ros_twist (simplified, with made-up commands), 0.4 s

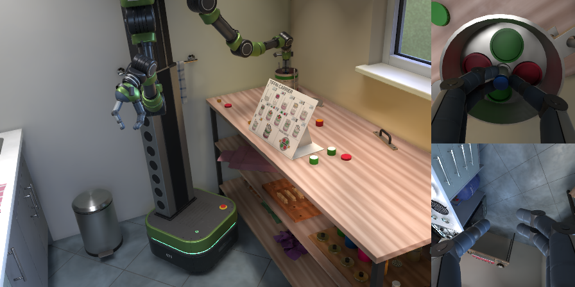R 351 -620 1180, 28 -42 -87, 36 88 -31, 36, tips 0 -27 145, 12 26 147, -12 26 147. L 246 829 923, 1 -4 -100, -34 94 -4, 12, tips 0 15 145, 12 -14 147, -12 -14 147. Base. Camera 1427 -1504 1762, -55 70 -45, 81 58 -9

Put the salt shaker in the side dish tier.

right_twist: {linear: {x: 0.000, y: 0.000, z: 0.000}, angular: {x: 0.00, y: 0.00, z: 0.00}}
right_gripper: {position: 0.036}
right_thumb: {thumb_x: 0.000, thumb_y: 0.000, thumb_z: 0.000}
right_index: {index_x: 0.000, index_y: 0.000, index_z: 0.000}
right_middle: {middle_x: 0.000, middle_y: 0.000, middle_z: 0.000}
left_twist: {linear: {x: 0.004, y: -0.014, z: 0.060}, angular: {x: 0.00, y: 0.00, z: 0.00}}
left_gripper: {position: 0.027}
left_thumb: {thumb_x: 0.000, thumb_y: 0.021, thumb_z: 0.001}
left_index: {index_x: 0.000, index_y: -0.023, index_z: 0.001}
left_middle: {middle_x: 0.000, middle_y: -0.023, middle_z: 0.001}
cmd_vel: {linear: {x: 0.000, y: 0.000}, angular: {z: 0.000}}
